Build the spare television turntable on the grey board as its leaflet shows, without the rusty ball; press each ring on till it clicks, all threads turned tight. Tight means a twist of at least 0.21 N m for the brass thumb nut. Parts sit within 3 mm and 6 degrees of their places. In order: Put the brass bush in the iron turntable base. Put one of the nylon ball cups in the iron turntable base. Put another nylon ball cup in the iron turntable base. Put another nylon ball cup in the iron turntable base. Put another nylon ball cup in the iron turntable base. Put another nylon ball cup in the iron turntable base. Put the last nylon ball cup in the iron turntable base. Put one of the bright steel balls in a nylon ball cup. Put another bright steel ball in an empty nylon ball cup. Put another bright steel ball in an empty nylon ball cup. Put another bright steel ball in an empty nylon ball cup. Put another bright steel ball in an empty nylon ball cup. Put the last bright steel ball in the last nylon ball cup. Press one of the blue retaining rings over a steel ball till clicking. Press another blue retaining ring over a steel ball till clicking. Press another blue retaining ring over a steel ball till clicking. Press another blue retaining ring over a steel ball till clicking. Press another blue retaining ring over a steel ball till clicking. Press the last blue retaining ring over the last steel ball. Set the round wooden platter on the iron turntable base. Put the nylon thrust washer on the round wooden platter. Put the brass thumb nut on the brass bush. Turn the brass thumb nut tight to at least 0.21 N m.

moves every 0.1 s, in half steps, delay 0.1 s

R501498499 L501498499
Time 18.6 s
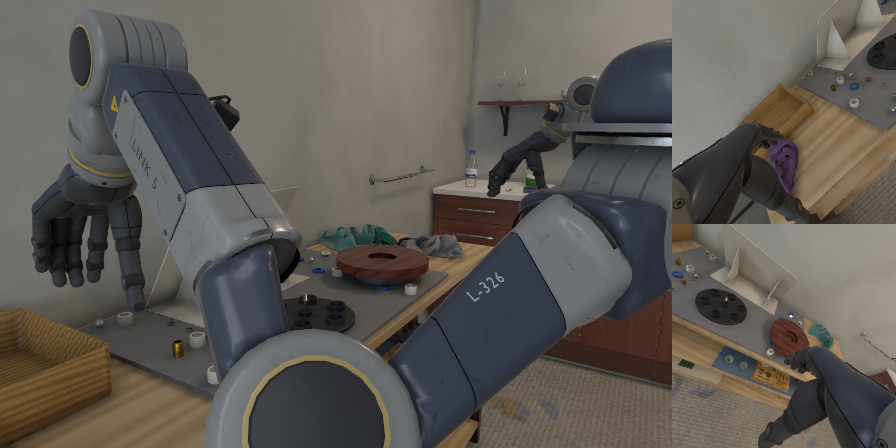C512 R597537511500600500428500569096t515488623i521606624m504606625r487607622l472604602e672536474 L442541369500600500573500431096t515512623i521394624m504394625r487393622l472396602e496538302

R501494499 L501494499
R501480499e499482501 L501480499e499482501
R501462499e499464501 L501462499e499464501
R503452497e499454501 L503450497e499454501
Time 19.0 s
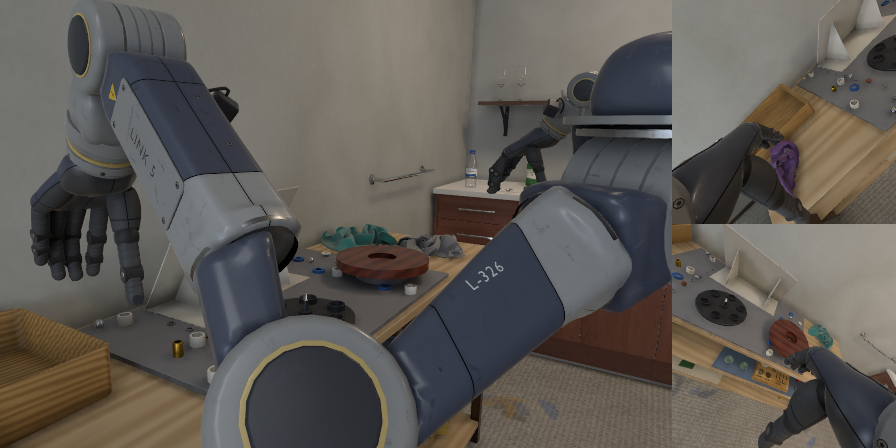C512 R597534511500600500428500569096t515488623i521606624m504606625r487607622l472604602e672535475 L442538369500600500573500431096t515512623i521394624m504394625r487393622l472396602e496537302

R504450498e499454501 L503450497e499454501
R503454500e499456501 L503454500e499456501
R501466499e500464497 L503466500e501464501
R501482499e500480497 L501482499e503478500
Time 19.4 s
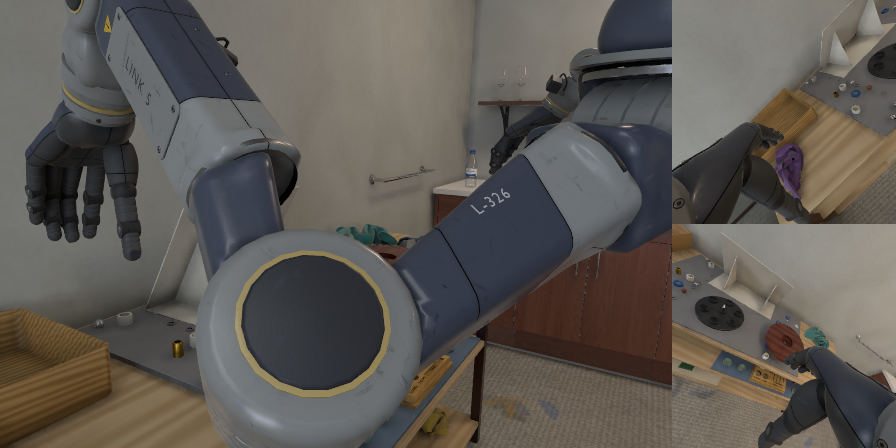C512 R597523511500600500428500569096t515488623i521606624m504606625r487607622l472604602e672523475 L442527369500600500573500431096t515512623i521394624m504394625r487393622l472396602e496525303

Re501494499
R501500499 L501500499
hold
hold
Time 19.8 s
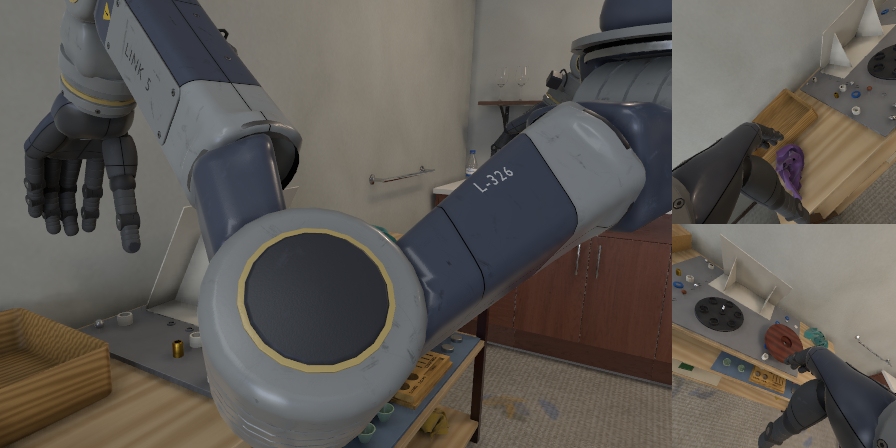C512 R597523511500600500428500569096t515488623i521606624m504606625r487607622l472604602e672522474 L442527369500600500573500431096t515512623i521394624m504394625r487393622l472396602e496524302

hold
B504498502
B512494505
B522490510
B531486514
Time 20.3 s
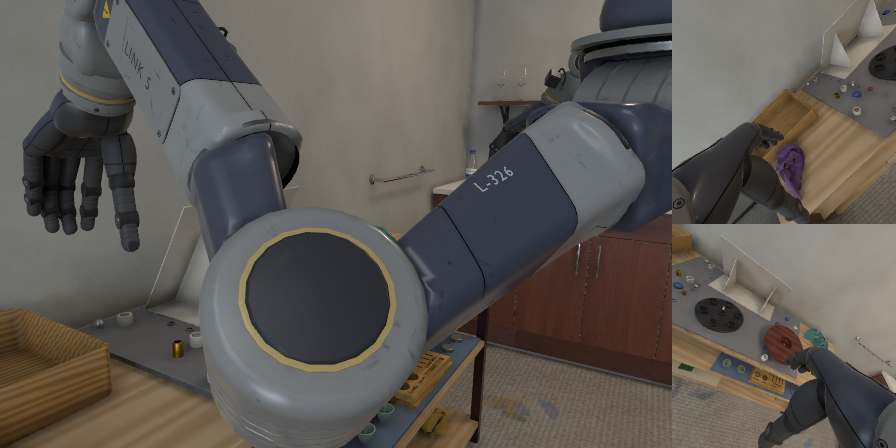C512 R595522513500600500427500568096t515488623i521606624m504606625r487607622l472604602e668522481 L441526370500600500573500432096t515512623i521394624m504394625r487393622l472396602e495524306

B539482518
B546479521
B551478523
B554476524
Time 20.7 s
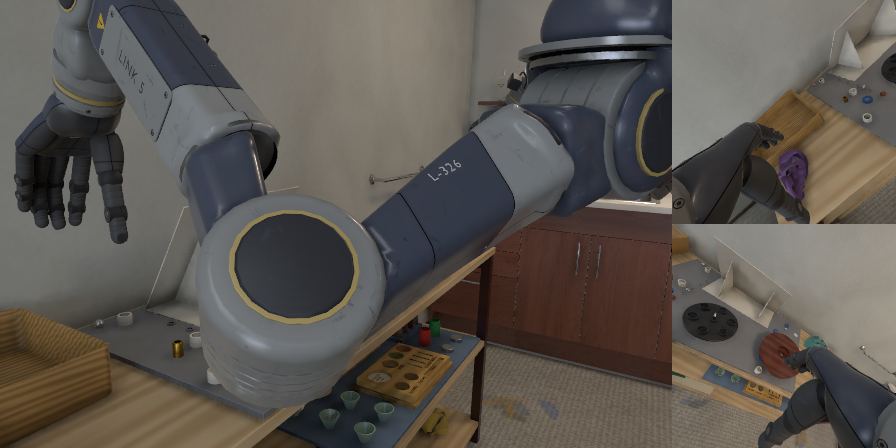C512 R580522529500600500424500565096t515488623i521606624m504606625r487607622l472604602e657522497 L434527378500600500576500436096t515512623i521394624m504394625r487393622l472396602e492524315

B555476525
B555476525
B552477524
B548479522
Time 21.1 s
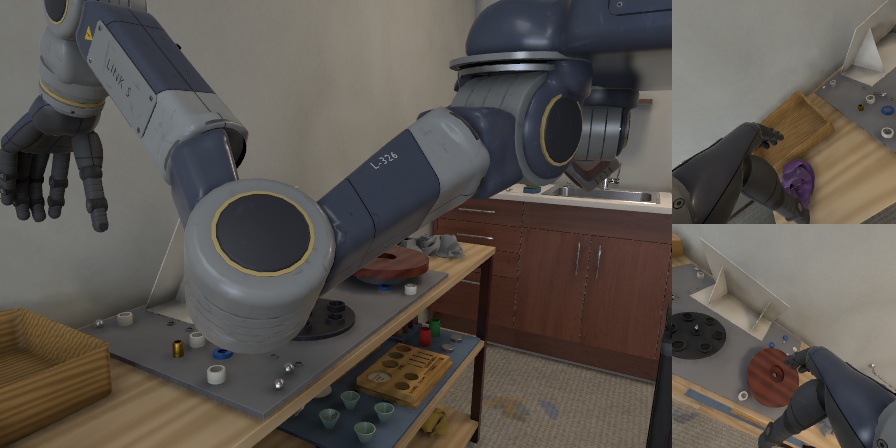C512 R554523554500600500418500558096t515488623i521606624m504606625r487607622l472604602e631522530 L421527391500600500582500442096t515512623i521394624m504394625r487393622l472396602e484524334

B542481519
B534484515
B525488511
B516493507
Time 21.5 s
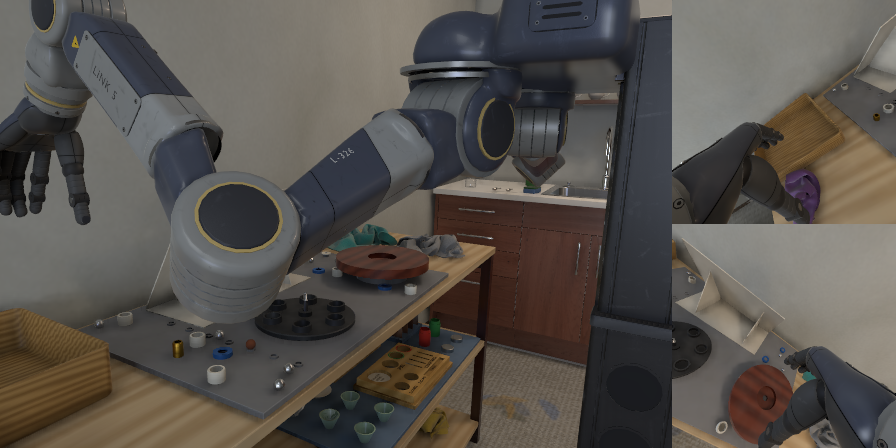C512 R537523568500600499415501553096t515488623i521606624m504606625r487607622l472604602e617522547 L412527398500600500585500447096t515512623i521394624m504394625r487393622l472396602e479524343

hold
hold
hold
hold
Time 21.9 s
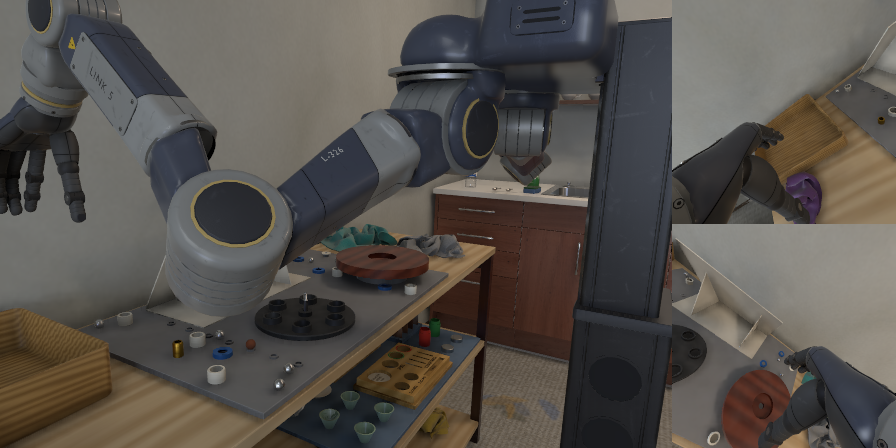C512 R535522569500600500415500553096t515488623i521606624m504606625r487607622l472604602e615522548 L412526398500600500585500448096t515512623i521394624m504394625r487393622l472396602e478524344

hold
hold
hold
hold
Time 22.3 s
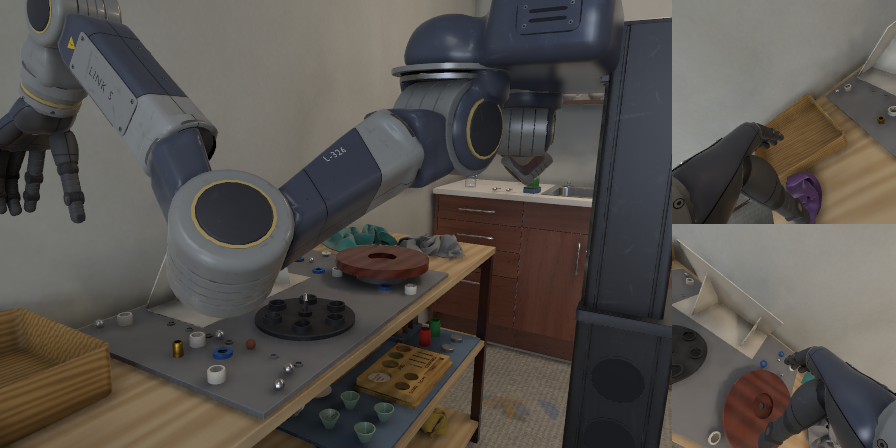C512 R534523570500600500415500553096t515488623i521606624m504606625r487607622l472604602e615522549 L411527399500600500585500447096t515512623i521394624m504394625r487393622l472396602e478524344

hold
hold
hold
Rr500499500
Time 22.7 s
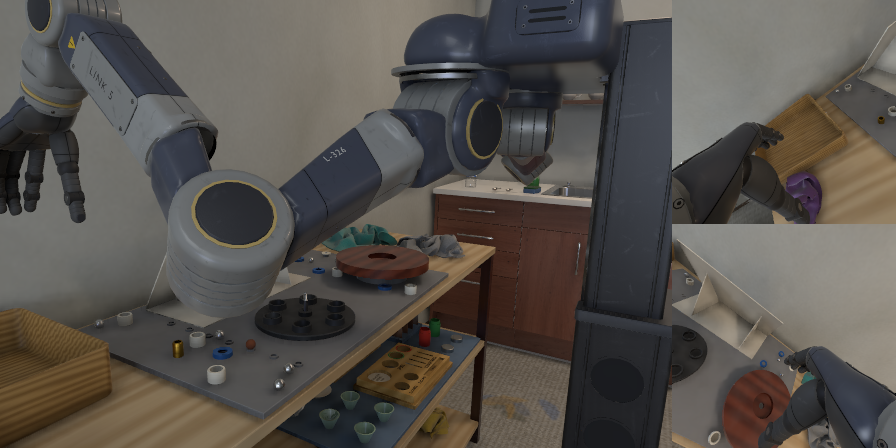C512 R534522569500600500415500553096t515488623i521606624m504606625r487607622l472604602e615522549 L412527398500600500585500447096t515512623i521394624m504394625r487393622l472396602e478524344

Ri501500500m501500500r500480501l501492504
Ri502500500m502500500r501448487l503463506
Ri502500500r502439457l507440486
Rr502461448l506449460
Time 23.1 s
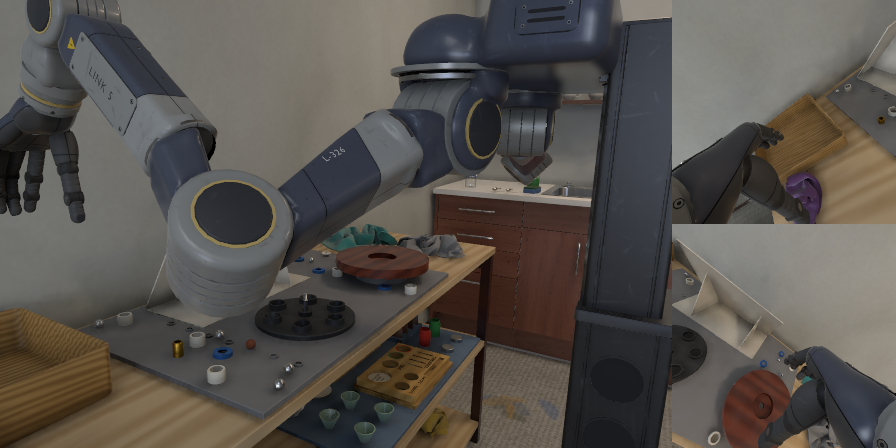C512 R534522569500600500415500553096t515488623i523605624m505606625r488565615l473577609e615522549 L411527399500600500585500447096t515512623i521394624m504394625r487393622l472396602e478524344

Rr502488463l507477456
Rr501499489l501496475
Rr500500498l500500492
R497500500t500501500i500499500m500499500r500500498l500500498
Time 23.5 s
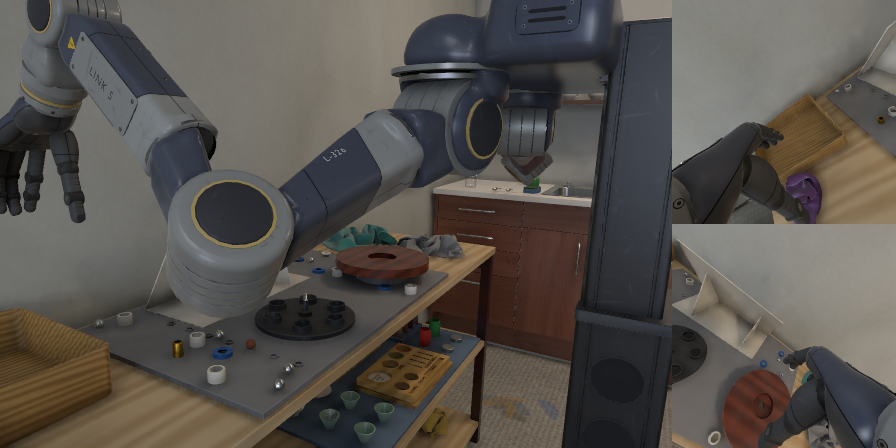C512 R534522569500600500415500553096t515488623i523606624m506606625r490540569l479538564e615522549 L411527399500600500585500447096t515512623i521394624m504394625r487393622l472396602e478524344

R476500501l500500498
R448498504r500500497l500501497
R415498506500502500500t500501500m500499500l500500498
R390500507500506500500t500502501i501498501m500497500l500500499e416470531
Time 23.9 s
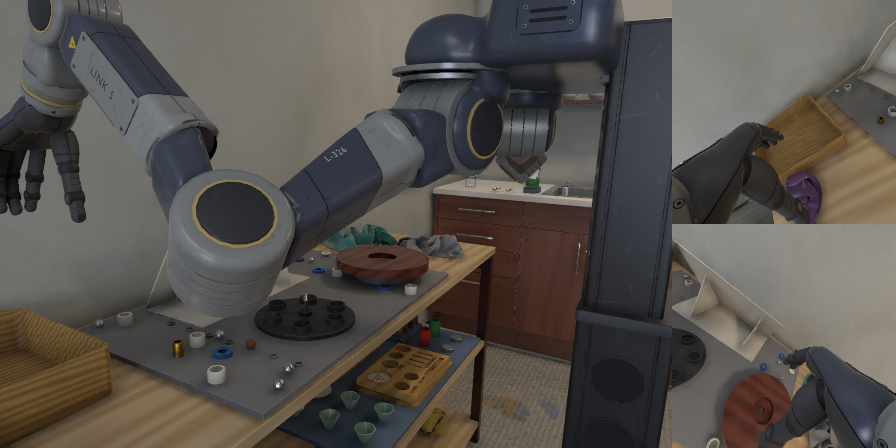C512 R528522570500600500415500553096t515489623i523604624m506606625r490540567l479539561e610520551 L412526399500600500585500447096t515512623i521394624m504394625r487393622l472396602e478524344

R380500507500510500500e408464527
R382498509501512502500t500504501i500496501m500496500e404466519
R390498507501516502500t500507502m500499501l500500499e403470510
R402500506501518502500t500513502i499494501m500496500r500501498l500500498e410472503
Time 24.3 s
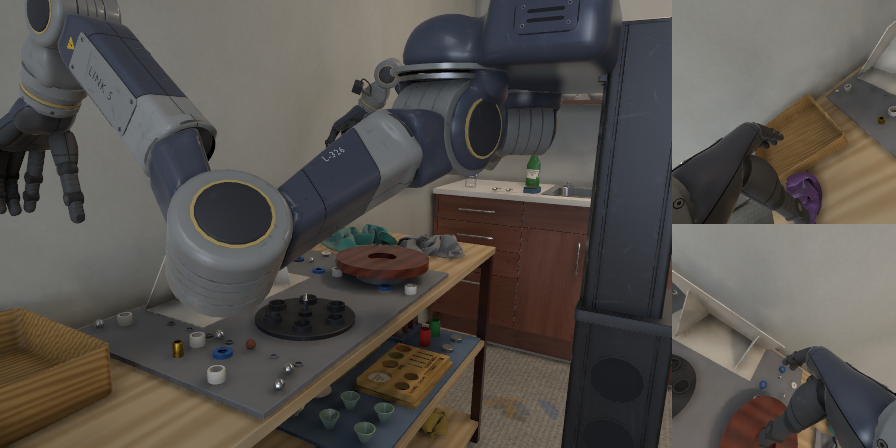C512 R500523572501600499419501559094t515493624i524601626m506602625r490540566l479539560e585511557 L411527399500600500585500447096t515512623i521394624m504394625r487393622l472396602e478524344

R412500506502516503500t500502500i500499500m500498500r500501500l501500500
R422500506502516503500t500510501i500495501m500493500r500500499l500501499
R428500507501518502500t500496499i500499500m501497500r500500501l500500501
R432498506501518502500t500499499i500498500m501496500
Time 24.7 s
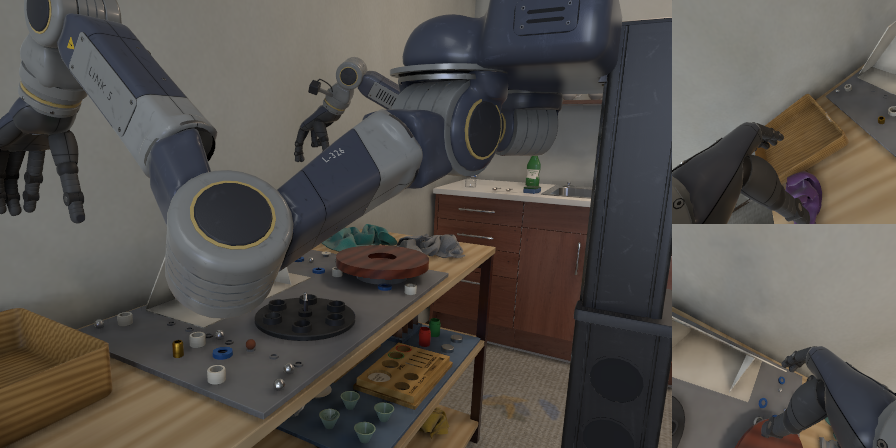C512 R483523574500600499426501567082t515500626i523597626m506598626r490540565l479539559e572508556 L411527398500600500585500448096t515512623i521394624m504394625r487393622l472396602e478524344

R436500505501516502500i500499499m500497500
R444500505501514502500t500501499m500496500e440476480 Le498498501
R457498502501512502500t500502500i500498500
R473498500501508502500t500505500m500497499
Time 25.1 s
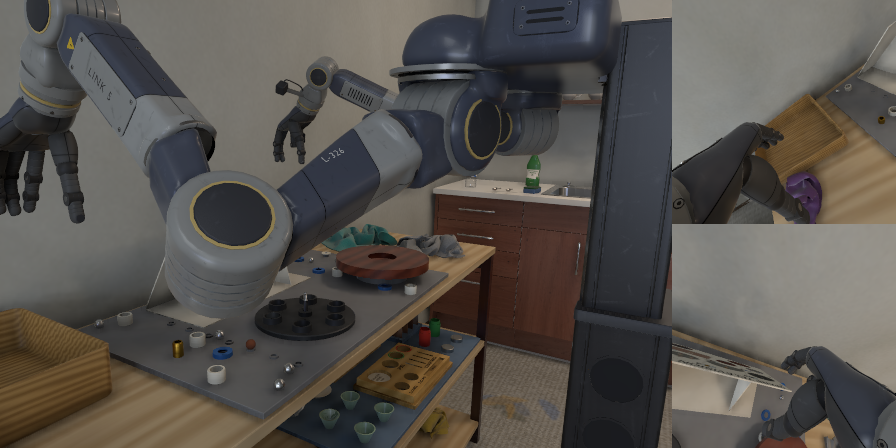C512 R467523575500600500436500577078t515500625i523595626m506592626r490540566l479539560e556502551 L411527398500600500585500447096t515512623i521394624m504394625r487393622l472396602e478524344

R488500501t500514500i500493500m500493499r500500498l501501498
R498500501t500501500i500501500m500499500r500500501l501500500
R504500502500500500500t500496500i500500499m500503501r500500501
Rl500500501
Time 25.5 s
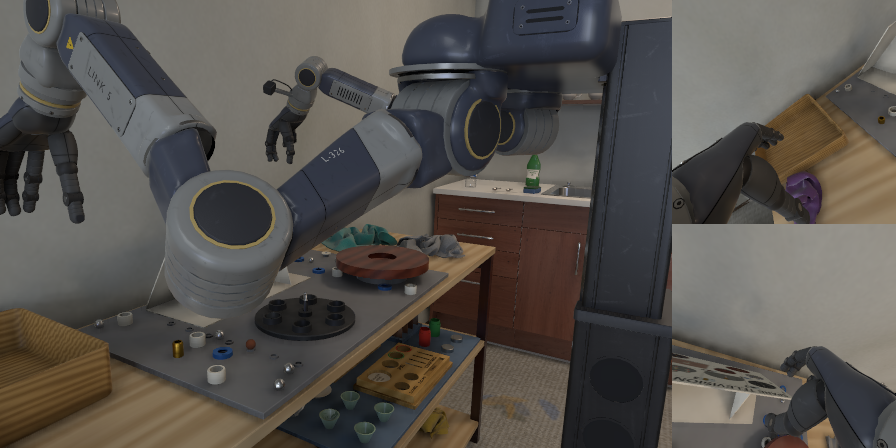C512 R463523575500600500438500578065t515509625i523590626m506588625r490540565l479539559e554501550 L411527398500600500585500447096t515512623i521394624m504394625r487393622l472396602e478524344

Rm500502500
Lr500502500
Li501500500m501500500r500520501l501508504
Li502500500r501551487l503537506
Li502500500m502500500r502561457l507560486
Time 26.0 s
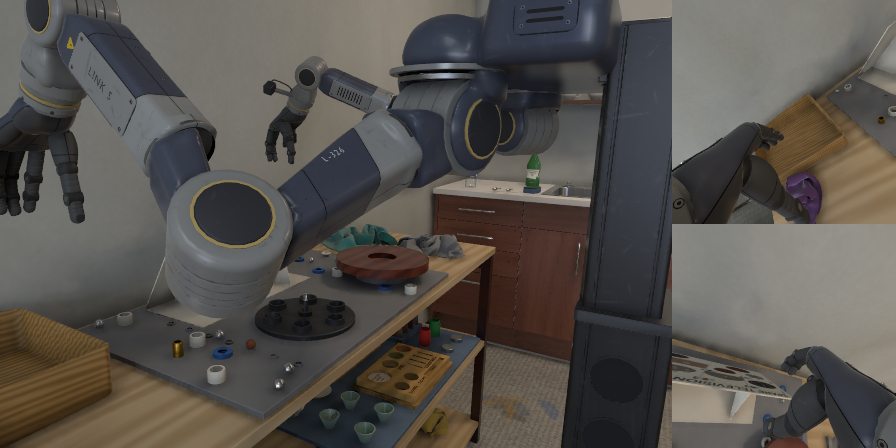C512 R464523575500600500438500578074t515502625i523591625m506592625r490540566l479539560e554501550 L411527398500600500585500447096t515512623i521394624m504394625r487400622l472398603e478524344

Lr502539448l506551460
Lr502513465l506523456
Lr501501488l501503473
Ll500500490
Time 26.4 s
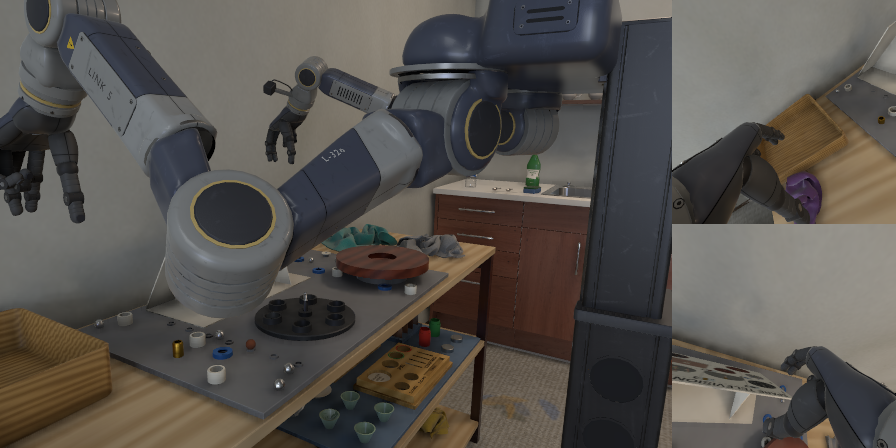C512 R464523575500600500438500578074t515502625i523591625m506592625r490540566l479539560e554501550 L411527398500600500585500448096t515512623i523394624m506394625r490460570l479461566e478524344

R504492499 L502502503t500497501i500503501m500503500r500499496l500500496
R512464499 L506516521t500493502i500506502l500500498
R526444498 L510530540t500498501i500505501m500503500
R558482497 L514538549t500495502i500504501m500504501
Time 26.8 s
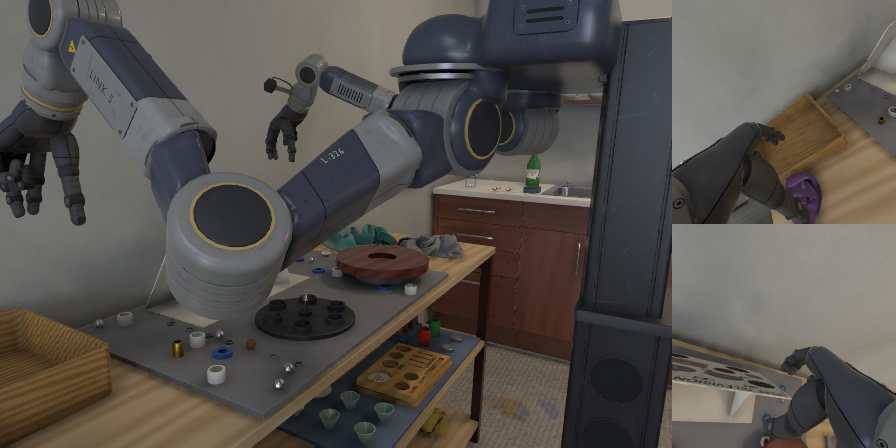C512 R465518575500600500438500578074t515502625i523591625m506592625r490540566l479539560e555498551 L412529402500600500585500447096t515508624i523399626m506396625r490460566l479461560e478526346

R586542495e577542530 L514540552t500485503i500507501m500509501r500500497l500500498e497516512
R593582498e592564526 L514540552t500496500i501502500m500504500r500501500l500500501e494524522
R586596498 L514538552t499500500i500499500m500500499r500500501l500500501e493530528
R575602497499500498500 L511542552t500490500i500504500m500505499r500500499l500500499e494524525
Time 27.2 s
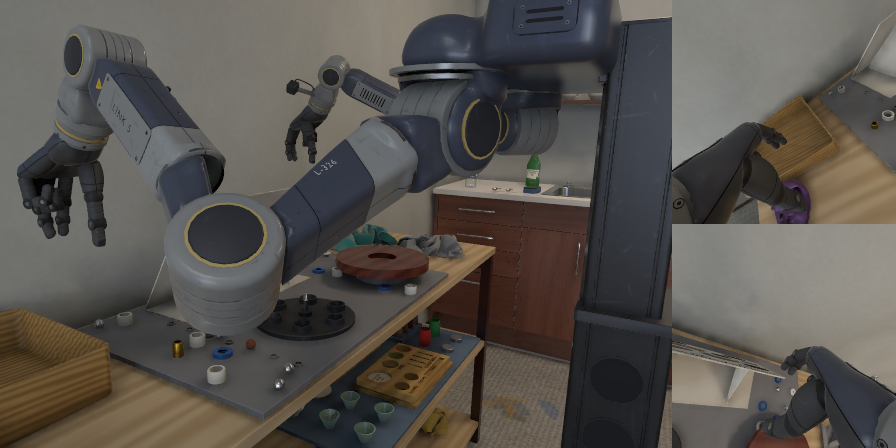C512 R479525574500600501438499578074t515502625i523591625m506592625r490540566l479539560e569507555 L414537411500600500585500448080t515499626i523405627m506403626r490460565l479461559e477530348

R565602494 L510542550t500500499i500501499m500504500r500500501l501500500
R557600493 L510542547m500505500r500500501l500500501
R548598494e556564481 L511540549t500504498i500500499m500505500l500500501
R536596498e544554479 L511540549t500499499i500504500m500504500
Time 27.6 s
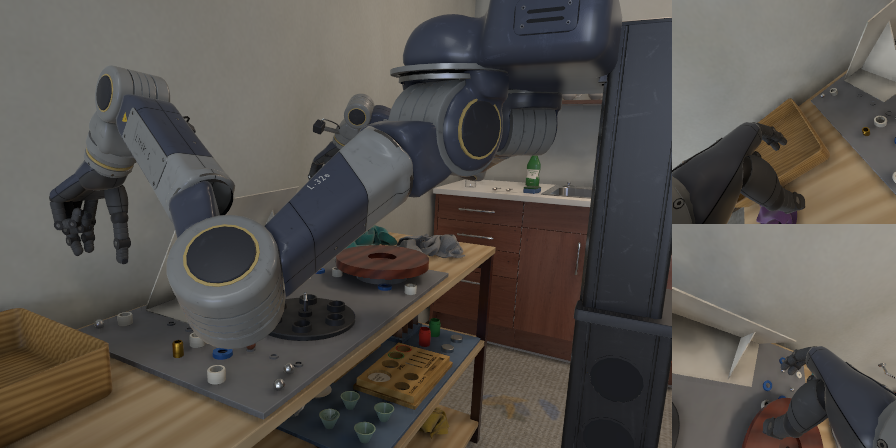C512 R494548574500600500438500578074t515502625i523591625m506592625r490540566l479539560e585523554 L416547422500600500585500448078t515499625i524405626m506407625r490460566l479461559e476535354

R526594498e535552476 L513540550t500497500i500505500m500505500
R519588498e524550475 L511542549t500495500i500504500
R513578498e516540478 L511540549t500495500i500504500m500505500
R508564497e510530483 L511540549t500496500i500504500
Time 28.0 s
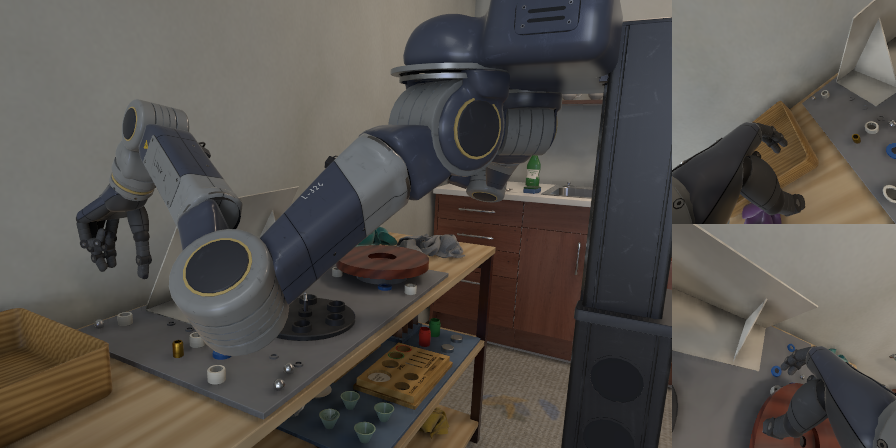C512 R500568573500600500438500578074t515502625i523591625m506592625r490540566l479539560e594535549 L418556434500600500585500447070t515496624i523410625m506413625r490460566l479461560e476539359

R503548498e503522488 L510540547t500495500i500504500m500505500
R504526499e500512493 L510542547i500504500
Re499502498 L511540549t500496500i500505500m500505500
L511542549t500496500i500505500
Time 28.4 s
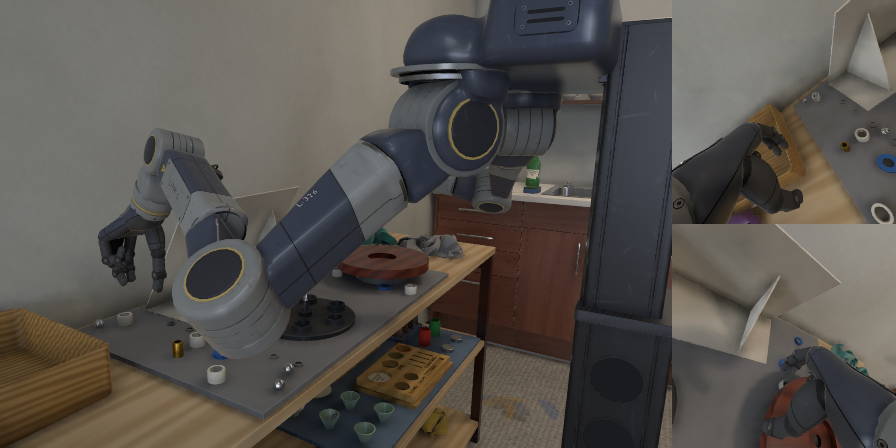C512 R501579573500600500438500578074t515502625i523591625m506592625r490540566l479539560e595540546 L420565445500600500585500448059t515491624i523415625m506418625r490460566l479461560e475543365

R502498499 L511542549t500496500i500505500m500505500
L511544549t500496500i500505500
L511548549t500496500i500505500m500505500
L511554549t500496500i500505500e500512533
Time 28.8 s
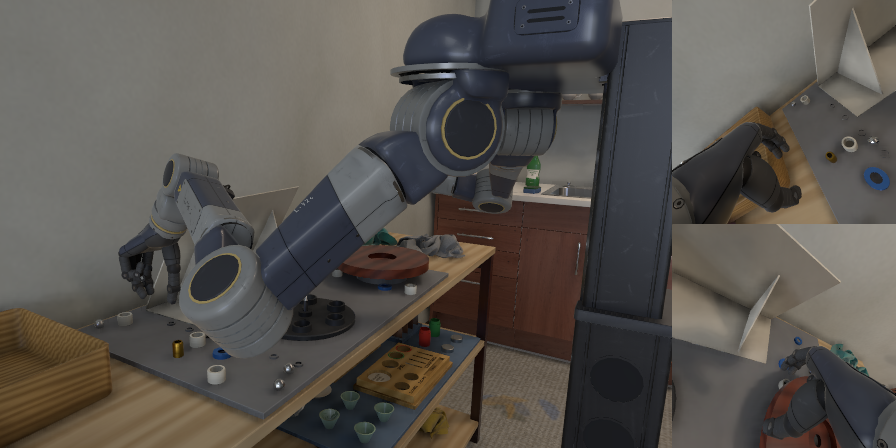C512 R501579573500600500438500578074t515502625i523591625m506592625r490540566l479539560e596540546 L422576457500600500585499447047t515485624i523422626m506424625r490460566l479461560e474547375

L510560547t500496500i500505500m500504500e501512532
L507564540t500496500i500504500e506516531
L508564531t500496500i500503500e510520527
L506554518t500498500m500501500e510516517
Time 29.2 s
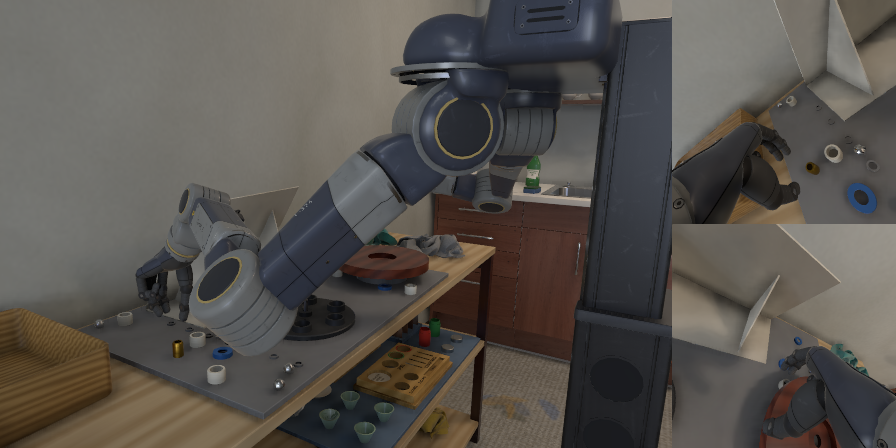C512 R501579573500600500438500578074t515502625i523591625m506592625r490540566l479539560e596540546 L424590467500600499585499447037t515481624i523428626m506429625r490460566l479461560e475551381

L504542509t501490498i500506499m500505498r500500498l500500498
L501522502t500497500i500502500m500501500r500500499l500500499
Lt499500500i500499500m500499500r499500500l500500501
Lt499503501r500500501l500500501
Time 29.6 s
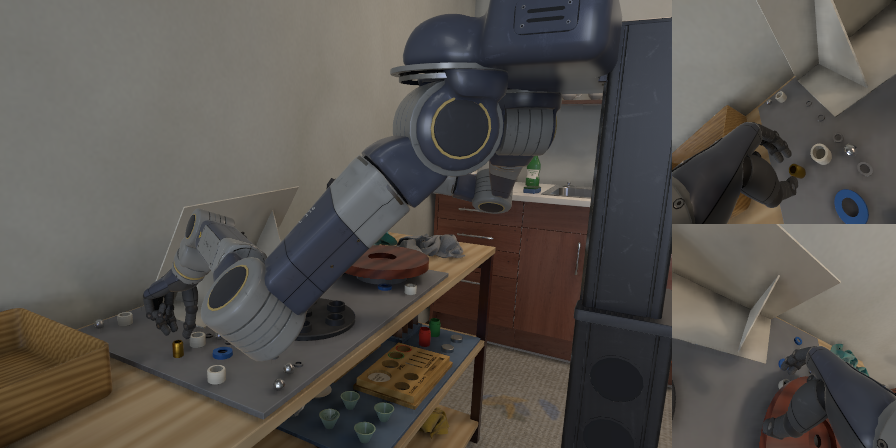C512 R501579573500600500438500578074t515502625i523591625m506592625r490540566l479539560e596540546 L425598469500600500585500447027t516474624i523432625m506432624r490460565l478461559e477552382

Lr500500501
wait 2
L503498498
L502496496
hold
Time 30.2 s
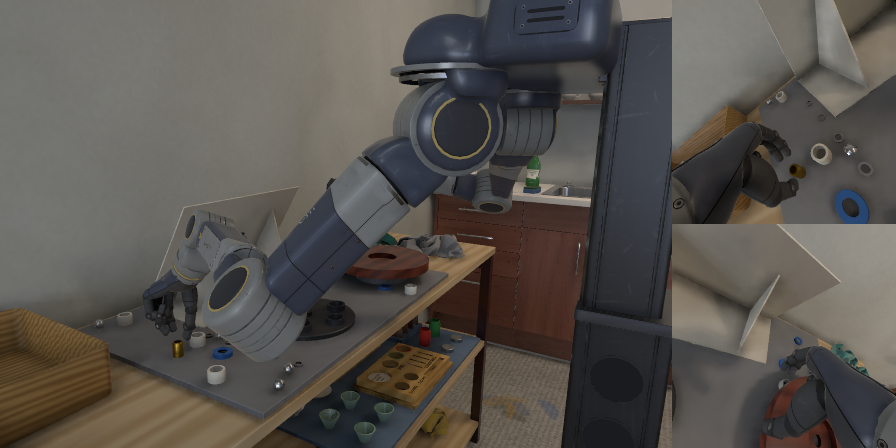C512 R501579573500600500438500578074t515502625i523591625m506592625r490540566l479539560e596540546 L424597469500600500585500447033t515477625i523430625m506430625r490460566l478461560e477553382

hold
R502498496
hold
R502498499 L502508499
L500524497
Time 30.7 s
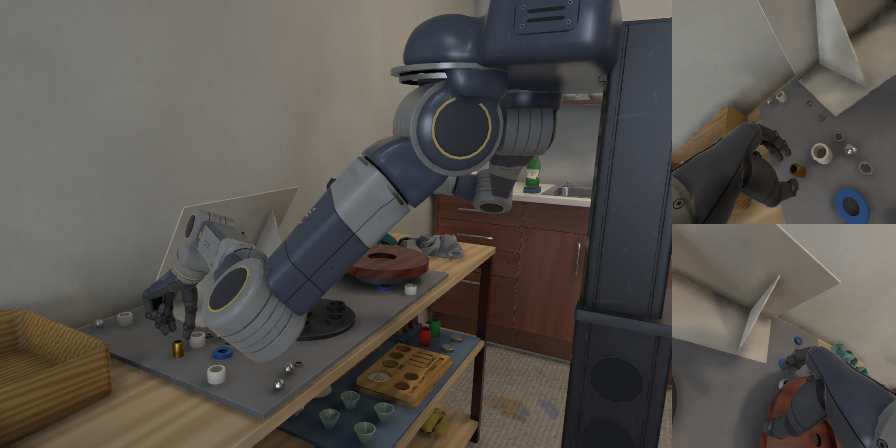C512 R501579573500600500438500578074t515502625i523591625m506592625r490540566l479539560e596540546 L424597469500600500585500447033t515477625i523430625m506430625r490460566l478461560e477553382

L500532497t500494500i500508500m500507500
L502530499i500510500m500510500
L502520499t500494500i500505500m500504500
L500508497t500495500i500504500m500504500
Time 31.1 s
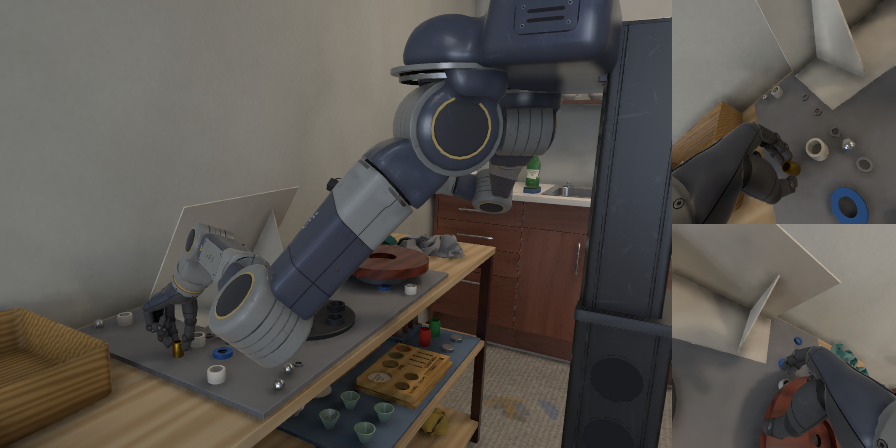C512 R501579573500600500438500578074t515502625i523591625m506592625r490540566l479539560e596540546 L424604469500600500585500447019t515471625i524437625m506437625r490460566l478461560e479555382

Lt500496500
Lt500498499i500502499m500501500r500500499
Lt501494498i499503499m500502499r500500497l501499498
hold
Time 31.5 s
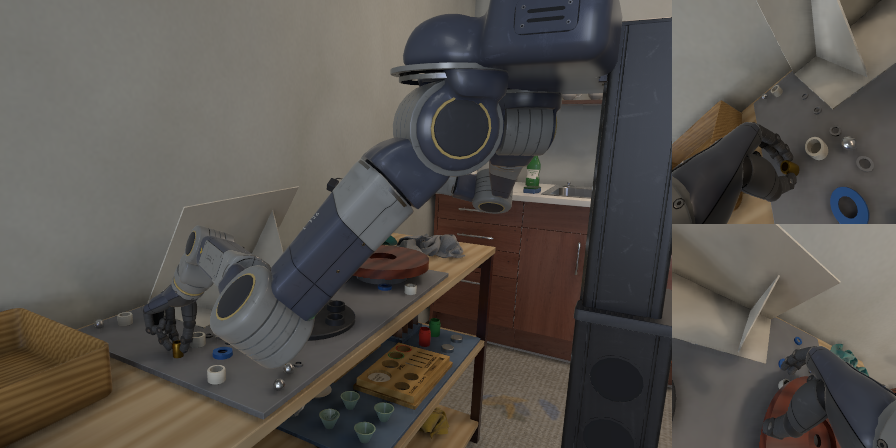C512 R501579573500600500438500578074t515502625i523591625m506592625r490540566l479539560e596540546 L424604469500600500585500447016t515469624i524439625m506438625r490460566l478461560e479555382

Lt500493498i500505499m500504499r500500497l501499497
L503482500i500505499r500500497
L503452500r500500497l500500498
L516424511501504502500i499505499r500500497l500500498e476476501
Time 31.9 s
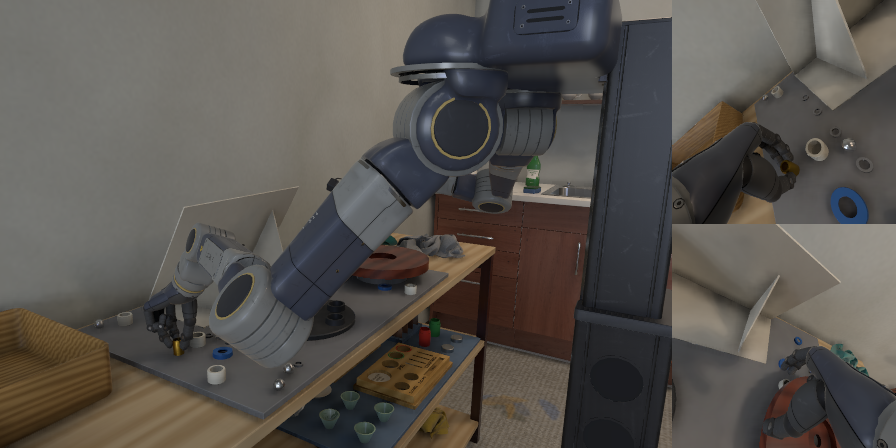C512 R501579573500600500438500578074t515502625i523591625m506592625r490540566l479539560e596540546 L424602469500600500585500447014t515468624i524439625m506439625r490460562l479460556e479555382

L539406528500508500500t501493498r500500497l500500498e470470510
L566414548500510500500l500499498e472474529
L589440566500514500500t501491498i499505498m500504498r500499498l500499498e480482543
L602470576500518500500t501490498i499506498m500505498l500499498e488492554
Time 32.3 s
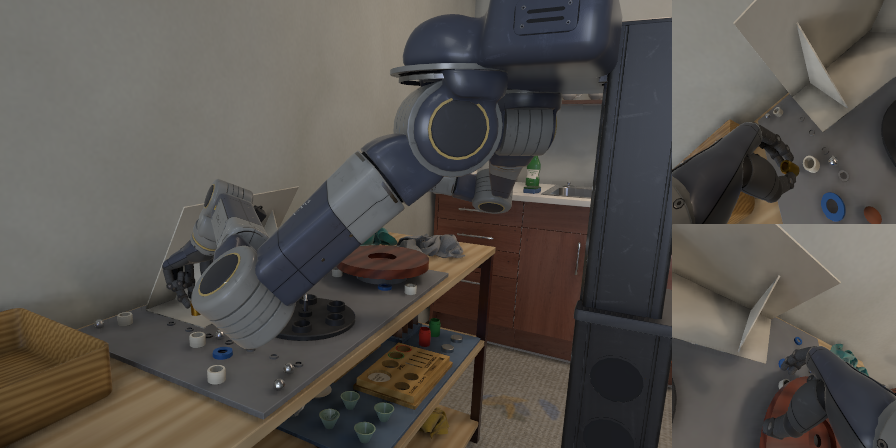C512 R501579573500600500438500578074t515502625i523591625m506592625r490540566l479539560e596540546 L435584477499600501582501442013t515468624i524440626m506439625r490460559l478459553e474550385

L604488579500518500500t501490497r500499498l500499498e495496564
L605498581500518500500i499505498r499499499e499496568
L604498579500518500500t501492498m500503499e502494573
L601500575502518499500t501493498i499504499r500498499e507494572
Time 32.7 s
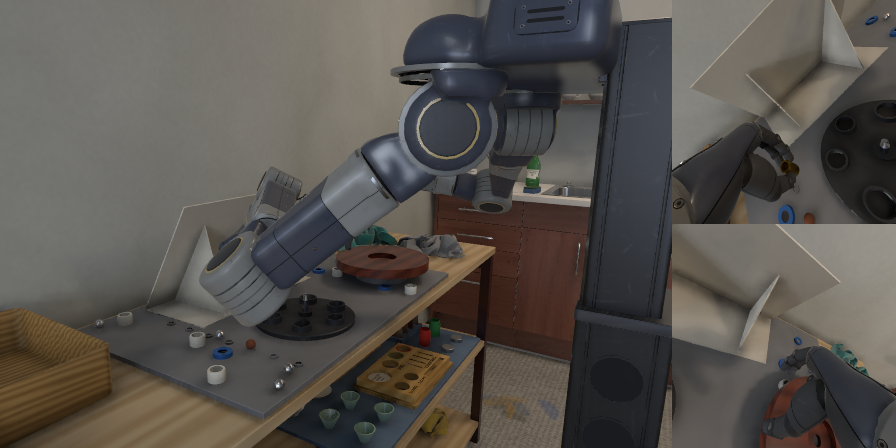C512 R501579573500600500438500578074t515502625i523591625m506592625r490540566l479539560e596540546 L460582497499600500572501430013t515468624i524440625m506440625r490459557l478458551e472548402

L594502569502516499500t501491497i499505498m500504498e510492570
L583506561500514500500e512494563
L567510550500512500500e514496552
L548514534502508499500t501490497i499506498m500505498e514498535
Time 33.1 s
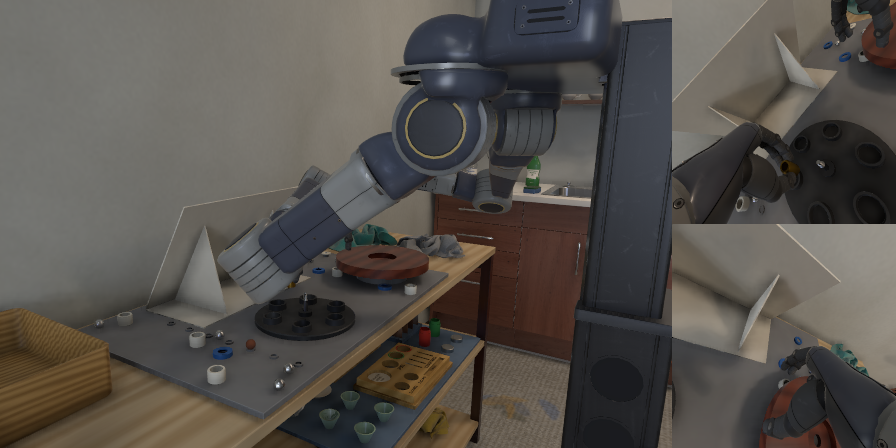C512 R501579573500600500438500578074t515502625i523591625m506592625r490540566l479539560e596540546 L477583510499600500564500424013t515468624i524440625m506440625r490457556l478458551e474547413

L530516520502506499500
L517514510
L507508502
L503502498
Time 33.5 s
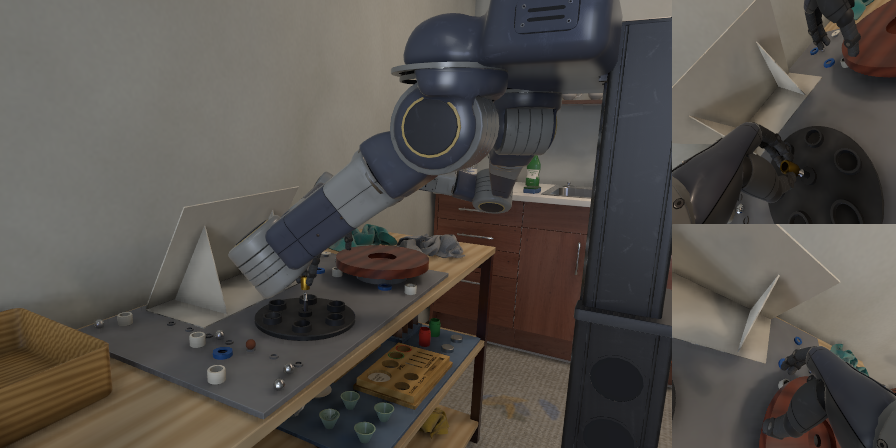C512 R501579573500600500438500578074t515502625i523591625m506592625r490540566l479539560e596540546 L483586515500600500562500421013t515468624i524440625m506440625r490457556l478458551e477547418

hold
hold
hold
L498510497
L498522497
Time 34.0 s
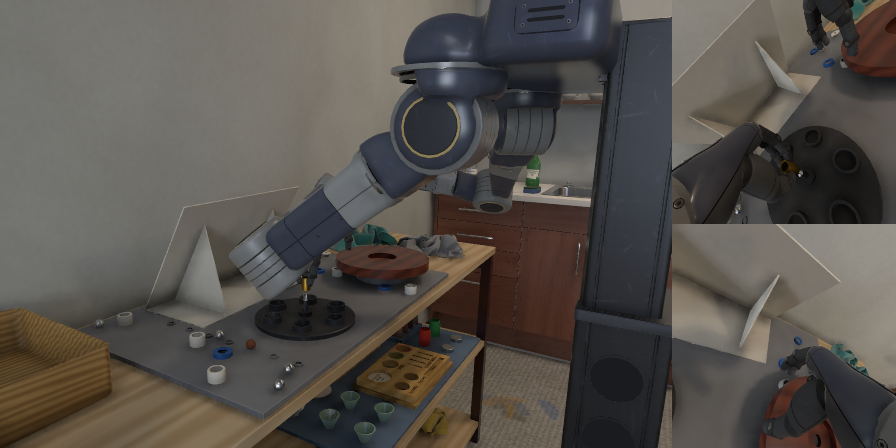C512 R501579573500600500438500578074t515502625i523591625m506592625r490540566l479539560e596540546 L483586515500600500562500421013t515468624i524440625m506440625r490457556l478458551e477547418

L499528496
L500528497
L500528497
L502528496
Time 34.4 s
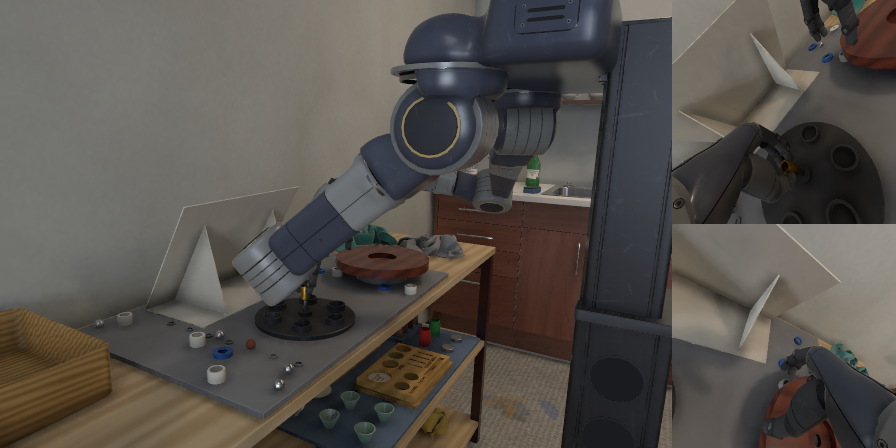C512 R501579573500600500438500578074t515502625i523591625m506592625r490540566l479539560e596540546 L482593515500600500562500421013t515468624i524440625m506440625r490457556l478458551e479550417

L500526497
L500522497
L502512496
L502504496
